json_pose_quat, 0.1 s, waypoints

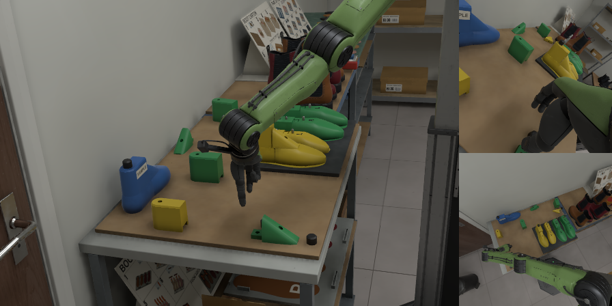R 428 -498 108, 4 3 -100, -97 -26 -5, 54, tips 15 12 125, 24 81 126, 6 81 125, -10 40 66. Base. Camera 1528 -38 746, -83 -37 -41, -38 92 -7
{"arm": {"position": [0.428, -0.498, 0.108], "rotation": [0.023, -0.793, 0.609, -0.009], "gripper": 0.054, "thumb": [0.015, 0.012, 0.125], "index": [0.024, 0.081, 0.126], "middle": [0.006, 0.081, 0.125], "ring": [-0.010, 0.040, 0.066]}, "base": [0.000, 0.000, 0.000]}

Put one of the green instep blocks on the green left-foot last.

{"arm": {"position": [0.446, -0.432, 0.106], "rotation": [0.009, -0.749, 0.663, 0.000], "gripper": 0.056, "thumb": [0.015, 0.011, 0.125], "index": [0.024, 0.082, 0.126], "middle": [0.006, 0.082, 0.125], "ring": [-0.010, 0.040, 0.067]}}
